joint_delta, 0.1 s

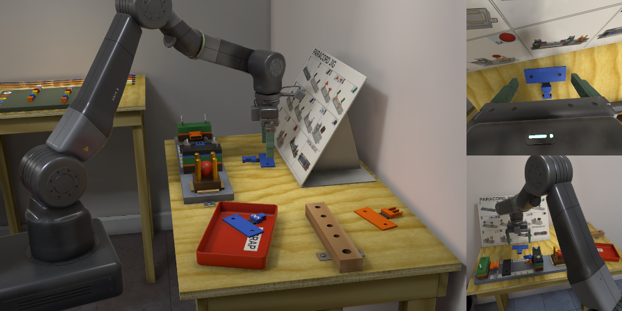R joints -15 44 67 0 69 37, 637 90 863, 0 0 -100, -36 -93 1, 110. Torso joints 338. Base. Camera -15 -1214 1395, 36 86 -36, 92 -40 -2

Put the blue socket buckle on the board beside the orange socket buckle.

R501502503500495499500 B500500500
